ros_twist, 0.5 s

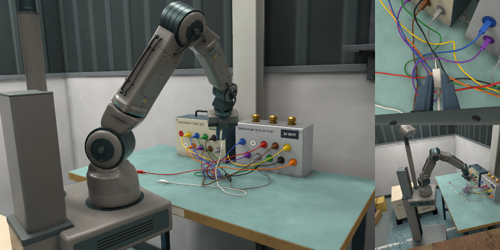R 561 62 172, 30 41 -86, 79 -61 -1, 11. Base. Camera -335 -818 450, 63 76 -18, 77 -64 -4

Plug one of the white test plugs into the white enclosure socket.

twist: {linear: {x: 0.164, y: -0.058, z: -0.009}, angular: {x: 0.00, y: 0.01, z: -1.06}}
gripper: {position: 0.000}
cmd_vel: {linear: {x: 0.000, y: 0.000}, angular: {z: 0.000}}
